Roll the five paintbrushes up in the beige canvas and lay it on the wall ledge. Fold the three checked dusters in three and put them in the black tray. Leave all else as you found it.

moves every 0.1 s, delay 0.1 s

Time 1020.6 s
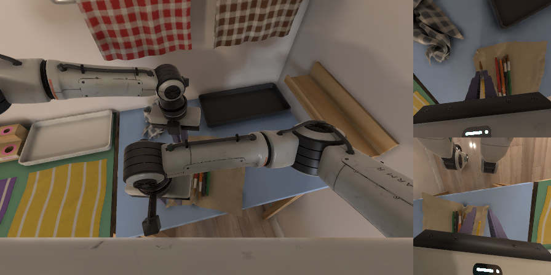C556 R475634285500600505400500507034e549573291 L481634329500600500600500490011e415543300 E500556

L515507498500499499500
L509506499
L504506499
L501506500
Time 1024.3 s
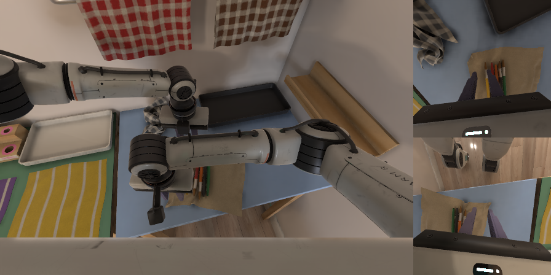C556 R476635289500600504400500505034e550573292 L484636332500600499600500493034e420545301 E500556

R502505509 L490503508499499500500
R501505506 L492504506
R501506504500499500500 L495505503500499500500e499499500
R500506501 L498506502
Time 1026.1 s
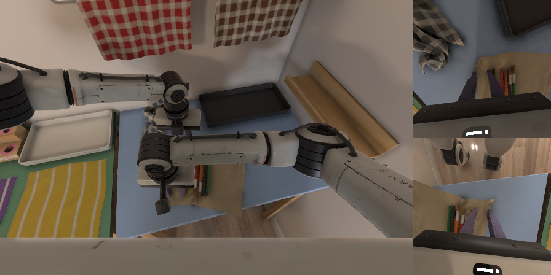C556 R476643292500600502400500503031e551575291 L480643335500600499600500495031e419548300 E500556

L500500500
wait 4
R500501500 L500501500
R500502500 L500502500
R500503500 L500502500
R500503500 L500502500
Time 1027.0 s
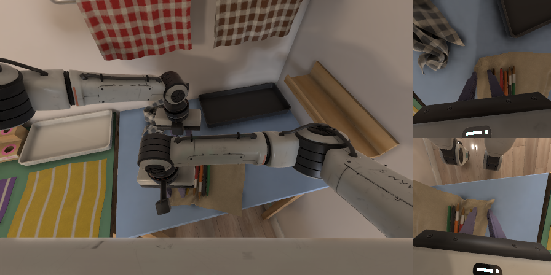C556 R476643292500600502400500503031e551575291 L480643335500600499600500495031e419548300 E500556

R500502500 L500502500
R500503500 L500502500
R500503500500500500497 L500503500500500500497
hold
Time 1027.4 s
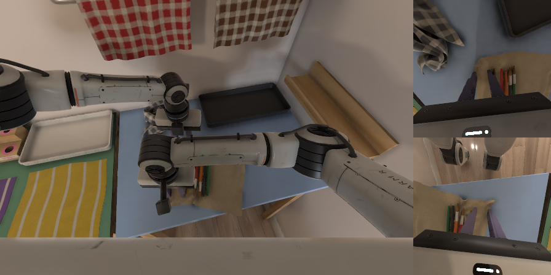C556 R471643291500600502400500501030e546575291 L474643334500600499600500497031e414548298 E500556

hold
hold
R501503500500500500497 L500502500499500500497
L500502500499500500497
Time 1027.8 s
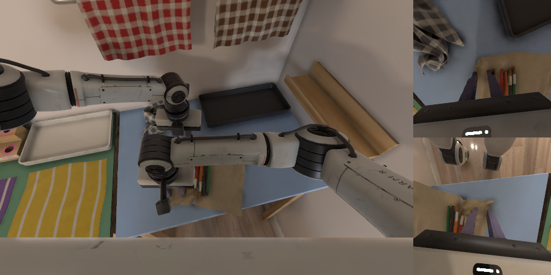C556 R471643291500600502400500501025e546575291 L474643334500600499600500497026e415548298 E500556

L500502499500500499497
hold
hold
L500503500
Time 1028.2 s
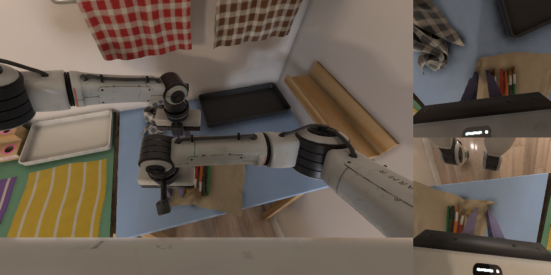C556 R471643291499600502400499501025e547575291 L474643334500600499600499497023e414548298 E500556

R501503500500500499496 L500503500499500500497
hold
hold
hold
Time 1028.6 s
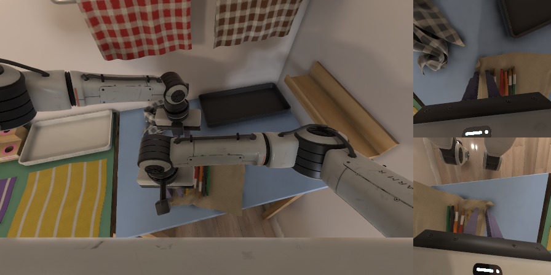C556 R471643291500600502400500501021e546575291 L474643334500600499600500498020e415548298 E500556

R501502500500501500497 L500503499500501500497
hold
R501503501500500500497 L500504499
hold
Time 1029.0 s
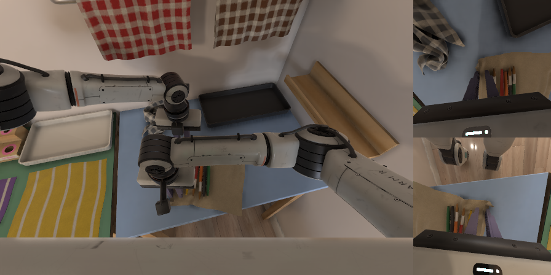C556 R471643291499600502400499502016e546575291 L474643334500600499600500497017e415548298 E500556

R501503501500500499497 L501503499499500500497
hold
R501502500 L500504499
R501502500500500500500 L500504499500500499500
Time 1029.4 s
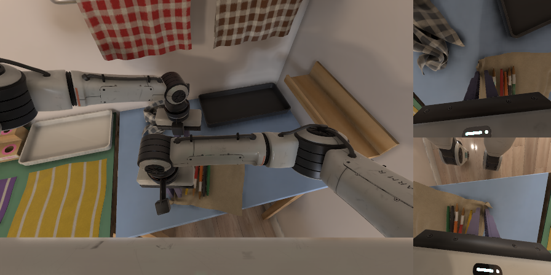C556 R471643291500600502400500501013e546575291 L474643334500600499600500497015e415548298 E500556

R501503500500500500493 L500504499500500499493
R501503500500500500493 L500503499500500500493
R501503500500500499495
L500504499499500500500
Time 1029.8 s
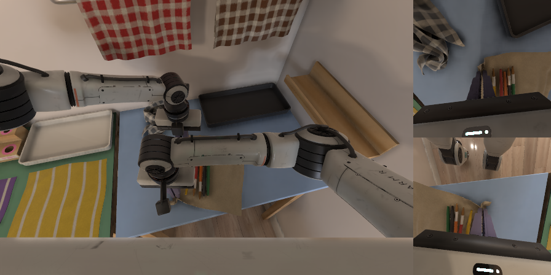C556 R471643291499600502400499501003e546575291 L474643334500600499600500497006e414548298 E500556

hold
hold
hold
hold
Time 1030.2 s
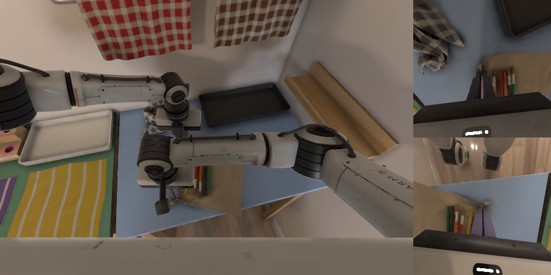C556 R471643291500600502400500501002e546575291 L474643334500600499600500497006e414548298 E500556

R501502500
hold
R501503501
L500503499
hold
R501502500500500500500 L500504499
hold
R501503500
hold
hold
hold
hold
hold
L500503499
hold
L500504499
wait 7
L500503499
hold
L500504499
R501502500
hold
R501503501
hold
hold
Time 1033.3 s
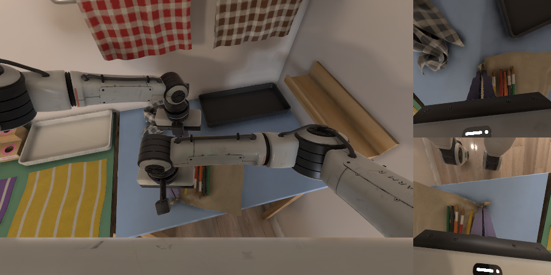C556 R471643291500600502400500501002e546575291 L474643334500600499600500497006e414548298 E500556

hold
hold
hold
hold
hold
L500503499
R501502500
L500504499
R501503500
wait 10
L500503499
R501502501
hold
R502502501 L500502499
R502501500
hold
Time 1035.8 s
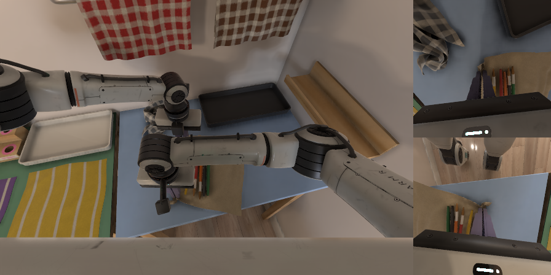C556 R471643291500600502400500501002e546575291 L474643334500600499600500497006e414548298 E500556

hold
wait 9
L500502499500500500507
hold
hold
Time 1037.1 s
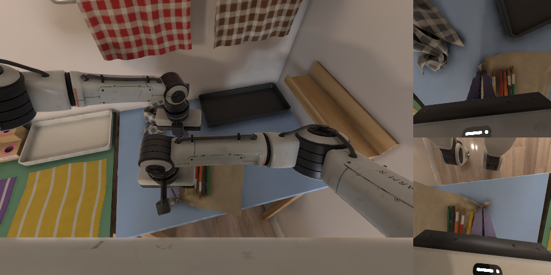C556 R471643291500600502400500501002e547575291 L474643334500600499600500497006e414548298 E500556

hold
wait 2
L499503499499500500493
L499503499499500500493
L499503499500500500493
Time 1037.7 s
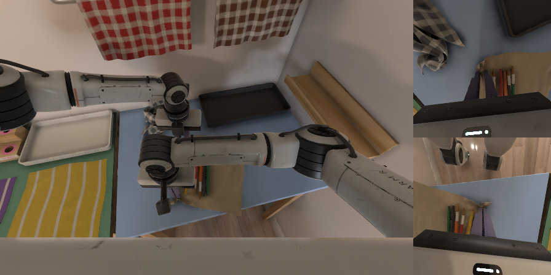C556 R471643291500600502400500501002e547575291 L474643334500600499600500497013e414548298 E500556

hold
hold
L500503499499500500495
hold
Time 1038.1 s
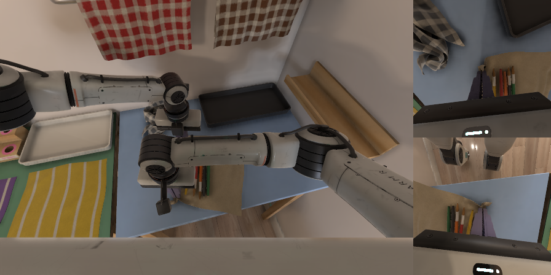C556 R471643291500600502400500501002e547575291 L474643334500600499600500497003e414548298 E500556

hold
L500502499
hold
L500503500
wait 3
L500502499
R501500500 L501501500
R503498500 L501500500
R504496500 L502498500
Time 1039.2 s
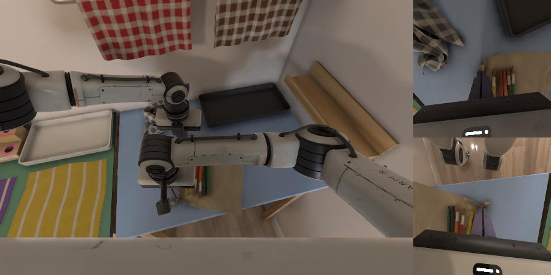C556 R472643291500600502400500501002e547575291 L474643334500600499600500497002e415548298 E500556

R503495500 L502496500
R503495500 L503494501
R505495500 L503494501
R506495499 L504495501
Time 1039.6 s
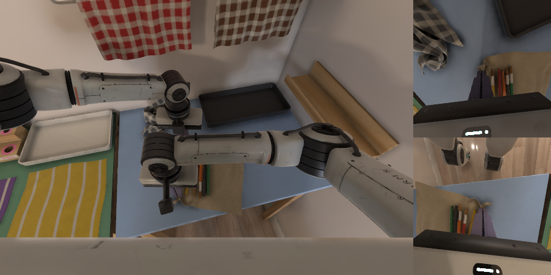C556 R478641292500600502400500503002e553575291 L481642335500600498600500495002e420548301 E500556

R505496499 L505496500
R505496500 L505496500
R506496500 L505496500
R506497500 L506497500
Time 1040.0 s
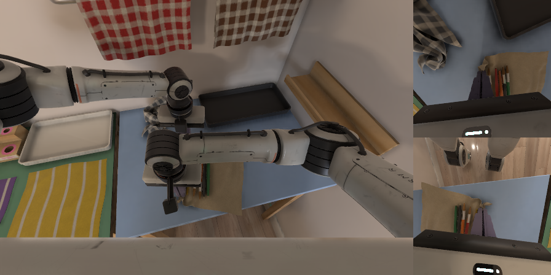C556 R480639292500600502400500503002e555574291 L483640335500600498600500495002e421547301 E500556

R506497500 L506497500
R506496499 L506497500
R507497499 L506497500
R507498500 L507498500
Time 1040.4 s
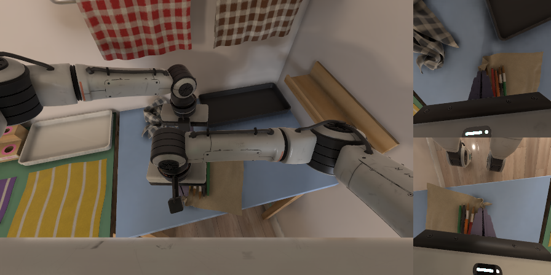C556 R483638292500600502400500503002e558574292 L485638335500600498600500495002e423547302 E500556

R508499500 L508498500
R508499500 L508499500
R508500499 L508500500
R509500499 L509500499
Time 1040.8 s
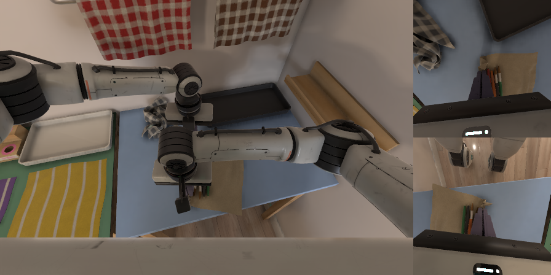C556 R486637292500600502400500503002e561574292 L489637335500600498600500495002e425547302 E500556

R509500499 L509500499
R509501500 L509500500
R508501500 L508501500
R508501500 L508502500
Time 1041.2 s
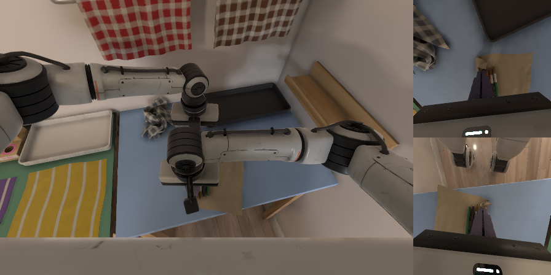C556 R490637292500600502400500503002e565574291 L492637335500600498600500495002e429547302 E500556

R508502500 L508502500
R507502499 L507502500
R507502499 L507501500
R506502500 L506501500
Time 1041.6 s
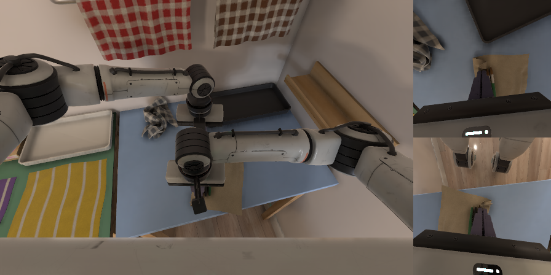C556 R494638291500600502400500503002e569574291 L496638335500600498600500495002e432548303 E500556

R504501500 L504501500
R502501500 L502501500
hold
R501500500
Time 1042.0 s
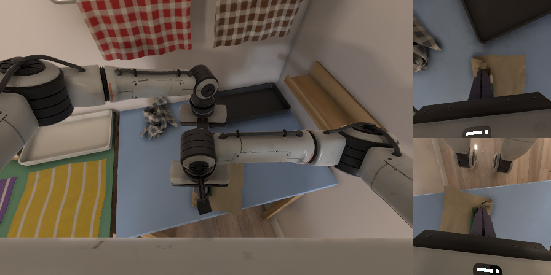C556 R495638291500600502400500503002e571574290 L498639335500600498600500495002e434549303 E500556

hold
hold
hold
hold
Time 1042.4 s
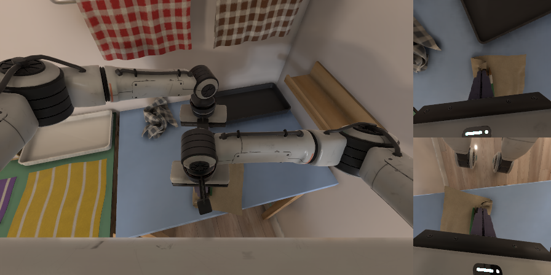C556 R496638291500600502400500503002e571574290 L498639335500600498600500495002e434549303 E500556

hold
hold
hold
hold
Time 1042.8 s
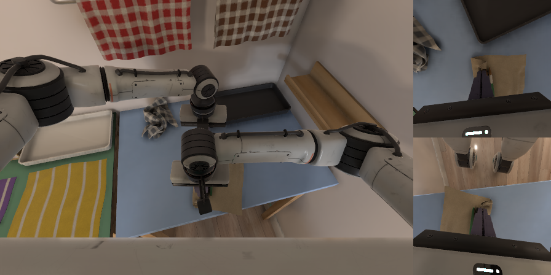C556 R496638291500600502400500503002e571574290 L498639335500600498600500495002e434549303 E500556

hold
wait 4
R503501499 L503500500
R505501499 L506500500
R507501499 L507501500e508497501
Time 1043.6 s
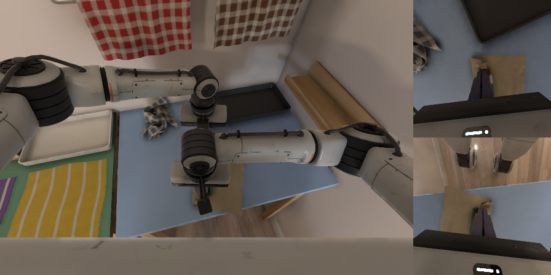C556 R496638291500600502400500503002e571574290 L498639335500600498600500495002e434549303 E500556

R506501499500500500510 L507501500500500500511
R504501499
hold
hold
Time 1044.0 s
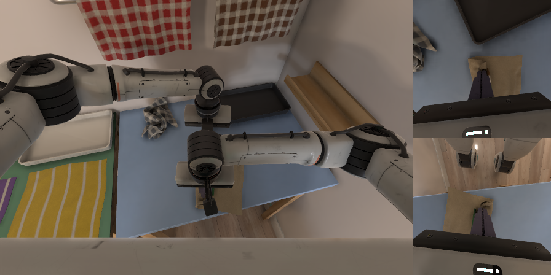C556 R499639291500600502400500503002e574574290 L501639335500600498600500495002e437548303 E500556

hold
hold
hold
hold
R500500500500500500513 L500500500500500500512
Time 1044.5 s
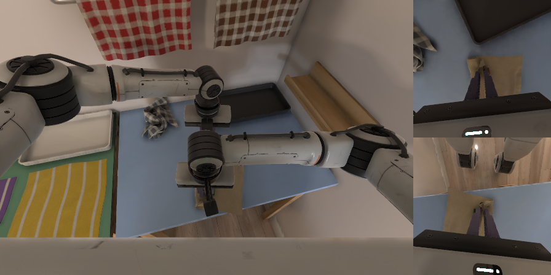C556 R499639291500600502400500503012e574574290 L501639335500600498600500495013e437548303 E500556

hold
hold
hold
hold
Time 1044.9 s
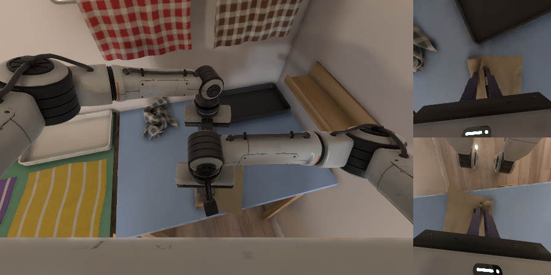C556 R499639291500600502400500503021e574574290 L501639335500600498600500495025e437548303 E500556

hold
R500500500500500500512 L500500500500500500513
hold
hold
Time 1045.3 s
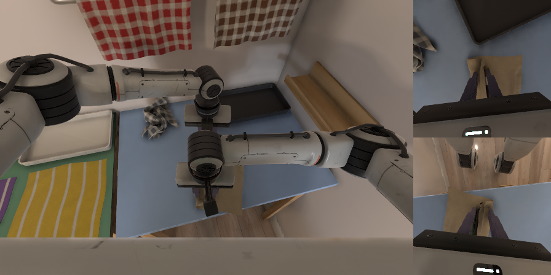C556 R499639291500600502400500503037e574574290 L501639335500600498600500495025e437548303 E500556

hold
R500500500500500500513 L500500500500500500512
hold
hold
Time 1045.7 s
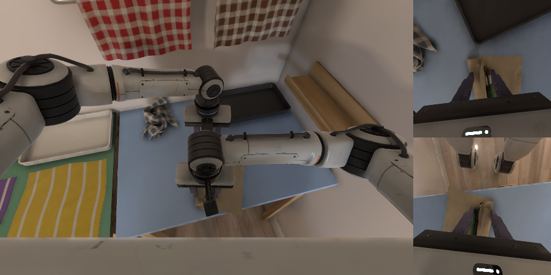C556 R499639291500600502400500503050e574574290 L501639335500600498600500495050e437548303 E500556

R500501500 L500501500
L500502500
R500502500 L500502500
R500502500 L501502500
R503501500 L504501500
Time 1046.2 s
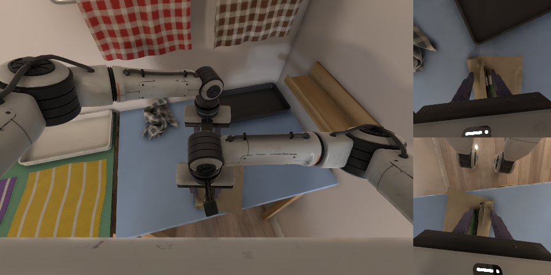C556 R499640291500600502400500503050e574575290 L501640335500600498600500495050e437549303 E500556

R507500500e507496501 L507501499
R508500500 L508500499
R508500500 L508500500
R508500500 L508500500
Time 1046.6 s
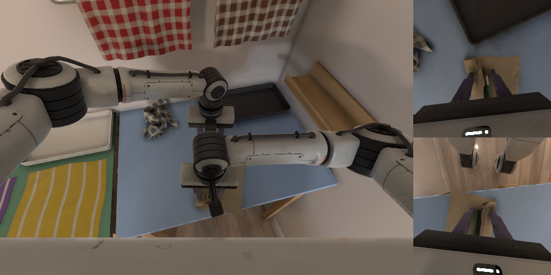C556 R501640291500600502400500503050e576574290 L504640334500600498600500495050e439549303 E500556

R508500500 L507500500
R508500500 L508500500
R508500499 L508500499
R508501499 L508500500
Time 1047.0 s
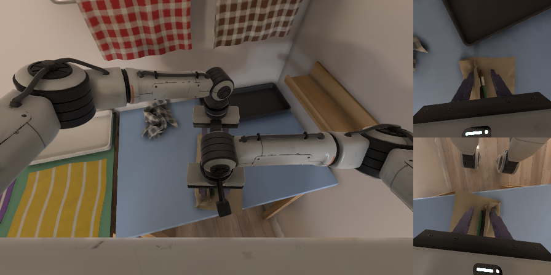C556 R505640291500600502400500503050e580573289 L507640334500600498600500495050e443550302 E500556

R508501500 L508500500
R508500500 L508500499
R507500500 L507500500
R504500500
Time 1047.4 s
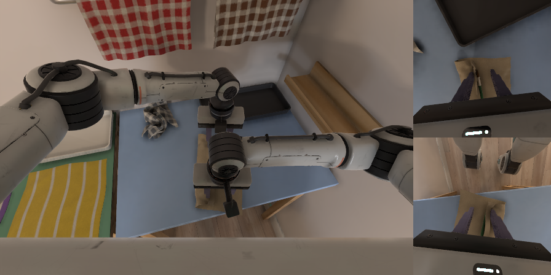C556 R508640290500600502400500503050e583573288 L510640334500600498600500495050e446550302 E500556

L502500500
hold
hold
hold
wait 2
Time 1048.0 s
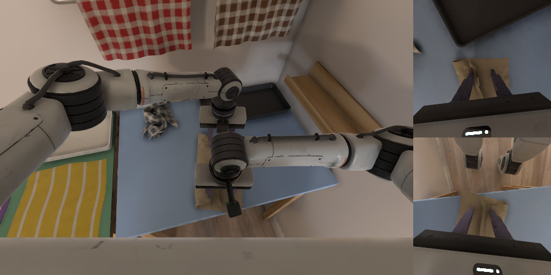C556 R509640290500600502400500503050e584573287 L511640334500600498600500495050e447551302 E500556

Re500485509
Re498471516
Re497467517
Re495467516
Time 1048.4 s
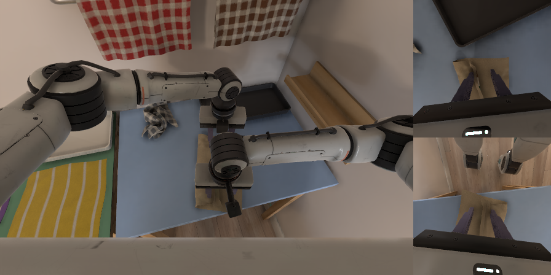C556 R509640290500600503400500503050e584567291 L511640334500600498600500495050e447550302 E500556

Re493466515
Re491466513
Re488464512
Re486465510
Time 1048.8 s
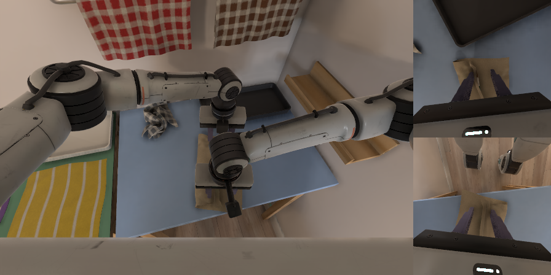C556 R509640290500600503400500503050e581552297 L511640334500600498600500495050e447550302 E500556

Re485466508
Re488475505
hold
hold
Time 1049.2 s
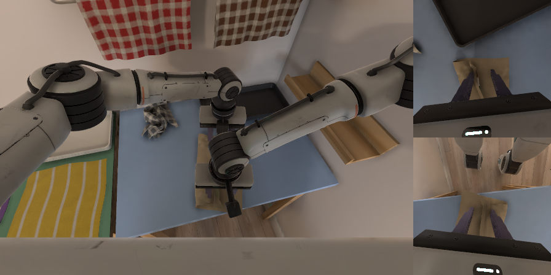C556 R509640290500600502400500503050e575538301 L511640334500600498600500495050e447550302 E500556

hold
hold
hold
hold
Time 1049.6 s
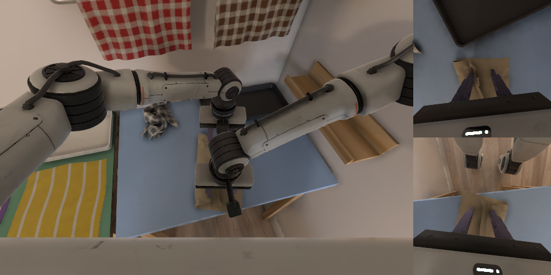C556 R509640290500600502400500503050e575538301 L511640334500600498600500495050e447551302 E500556

hold
hold
hold
hold
R501500500
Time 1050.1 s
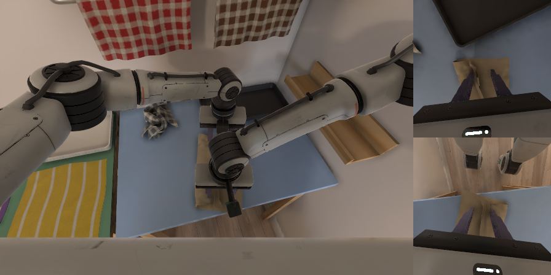C556 R509640290500600502400500503050e575538301 L511640334500600498600500495050e447551302 E500556

R502500500 L502500500
R504500500 L504500500
R505500500 L506500500
R506500500 L507500499
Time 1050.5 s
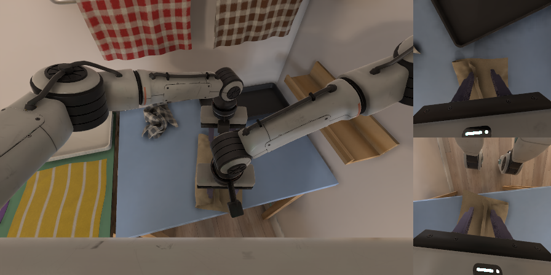C556 R510640290500600502400500503050e576538301 L512640334500600498600500495050e448551302 E500556

R507500500 L508500499
R507501500 L508500500
R507501499500500500497 L508501500500500500497
R507501499 L507501499500500500497
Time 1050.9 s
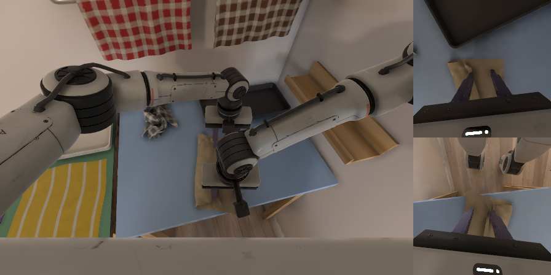C556 R513640290500600502400500503050e578537300 L516640334500600498600500495050e452551301 E500556

R506501499 L506501499501500500496
R504501499 L507501499
R504502499 L506502498
R505502499500500500495 L506502499
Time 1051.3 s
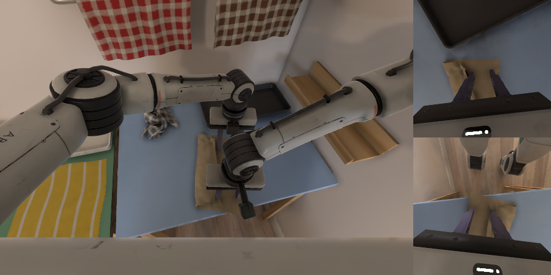C556 R516641290500600502400500503047e581537300 L519641333500600499600500495046e455552300 E500556

R505501499499501500492 L507501499500501500494
R506501499499502500500 L508500497500502500500
R506500499500503500496 L508500497500502500496
R506500498500504500500 L509500497500503500500
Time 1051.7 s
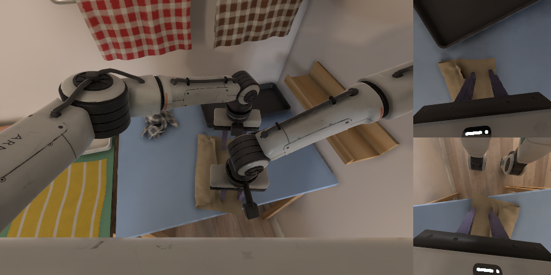C556 R518641289500600501400500505035e583538299 L522641332500600499600500494036e458552299 E500556

R507500498500505500497 L510500496500503500496
R507500498500504500500 L509500497500503500500
R506500499500503500500 L508500497
R504500500500502500500 L505500498500501500500
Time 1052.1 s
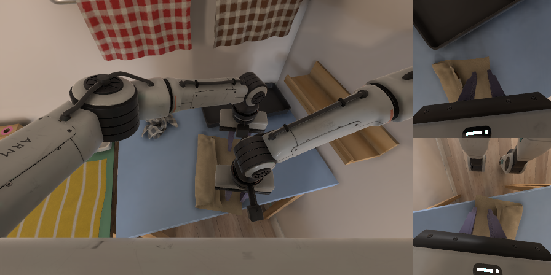C556 R521641288500600502401500512032e586538298 L526641331500600499599500489032e462553298 E500556

R502500500500502500500 L503500499500501500500
hold
hold
hold
R499501500 L500502500
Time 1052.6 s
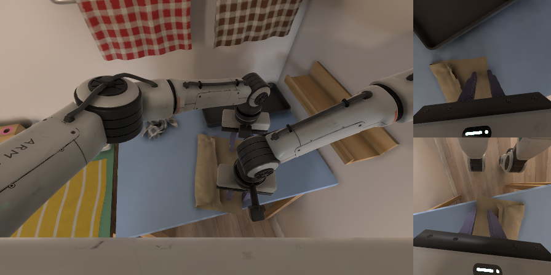C556 R522641288500600502401500514032e587538297 L527641330500600499599500488032e463553298 E500556

R498503500 L500503500
R498504500 L500504500
R498504501 L500504500
hold
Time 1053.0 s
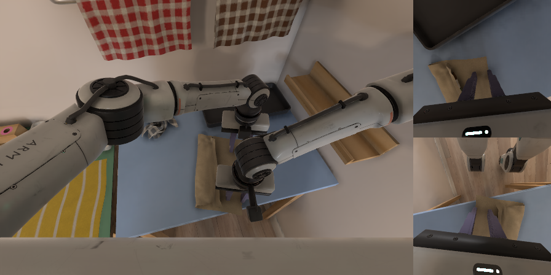C556 R521642289500600502401500514032e586539298 L527642330500600498599500488032e463554297 E500556

hold
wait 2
R500502500 L499502501
R500503500 L499503500
R500503500 L500504500
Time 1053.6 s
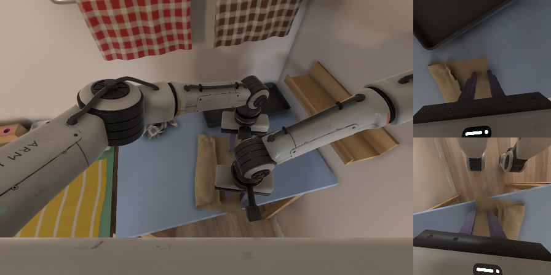C556 R521643289500600502401500514032e586539298 L527643330500600499599500488032e464554297 E500556

R500502500 L501503500
R500502500 L500504500
R500503500499500500496 L500504499500500500497
hold
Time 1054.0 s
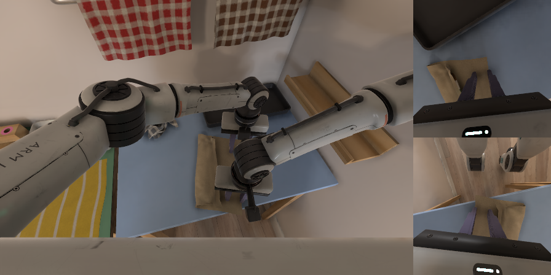C556 R516643288500600502401500512032e581539299 L522643330500600499600500490032e459554296 E500556

R500503500500500500500 L500503500
hold
hold
L500503499499500500497
